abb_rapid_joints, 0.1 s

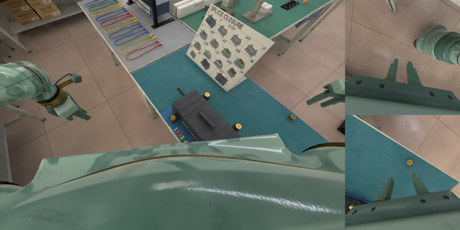R joints 89 96 -106 76 120 -82 20, 290 -675 166, 1 1 -100, -30 -95 -1, 49. L joints 53 76 -64 130 106 -102 34, 331 329 184, 1 -1 -100, -77 -64 0, 24. Torso joints 399. Base. Camera 105 -6 612, 40 -4 -92, -10 -99 0
T_ROB_R: MoveAbsJ [89.4,95.8,-106.1,76.4,120.0,-82.1,20.4], vmax, fine, tool0;
T_ROB_R: g_MoveTo 49.5;
T_ROB_L: MoveAbsJ [53.3,76.5,-63.6,129.8,105.9,-101.9,33.6], vmax, fine, tool0;
T_ROB_L: g_MoveTo 24.0;
Set_torso [399.1];
Set_base [0.0,0.0,0.0];

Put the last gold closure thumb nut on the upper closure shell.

T_ROB_R: MoveAbsJ [85.5,91.3,-110.9,65.3,124.9,-74.2,9.3], vmax, fine, tool0;
T_ROB_L: MoveAbsJ [53.3,76.4,-63.7,129.7,105.9,-101.9,33.5], vmax, fine, tool0;
Set_base [-0.1,0.0,0.0];
